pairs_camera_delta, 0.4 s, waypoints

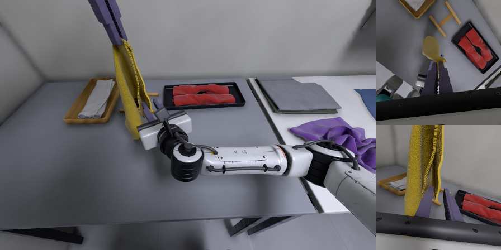R -120 -64 493, -45 -53 72, 89 -34 31, 26. L -150 -189 328, 6 55 83, 54 -72 43, 5. Base. Head 0 48. Camera 467, 0 -67 -74

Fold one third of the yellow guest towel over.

R: position x=+0 y=-10 z=-5 | L: position x=+0 y=+0 z=-1 rotation rx=+0.0 ry=-0.1 rz=-0.1 grip=+1 | base forward=+0 left=+0 turn_left=+0.0
